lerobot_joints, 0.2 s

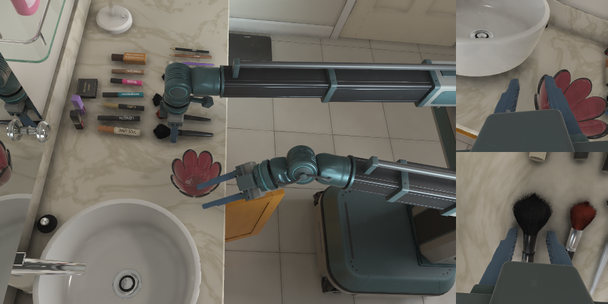R joints -4 232 232 0 -86 1, 931 -104 17, 7 0 -100, 5 -100 0, 40. L joints -7 107 80 -27 -35 51, 835 130 132, 85 15 -51, 34 -90 29, 36. Torso joints 566. Camera 858 443 971, -8 -46 -89, -100 -2 10
{"right_j1.pos": -4.4, "right_j2.pos": 232.1, "right_j3.pos": 232.1, "right_j4.pos": -0.2, "right_j5.pos": -85.7, "right_j6.pos": 1.4, "right_grip.pos": 50, "left_j1.pos": -7.4, "left_j2.pos": 106.6, "left_j3.pos": 80.2, "left_j4.pos": -26.7, "left_j5.pos": -34.9, "left_j6.pos": 51.4, "left_grip.pos": 44, "t1.pos": 566.3}

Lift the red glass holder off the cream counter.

{"right_j1.pos": -4.3, "right_j2.pos": 232.1, "right_j3.pos": 232.1, "right_j4.pos": -0.2, "right_j5.pos": -85.8, "right_j6.pos": 1.4, "right_grip.pos": 1, "left_j1.pos": -7.4, "left_j2.pos": 106.7, "left_j3.pos": 80.2, "left_j4.pos": -26.7, "left_j5.pos": -34.9, "left_j6.pos": 51.4, "left_grip.pos": 44, "t1.pos": 566.2}
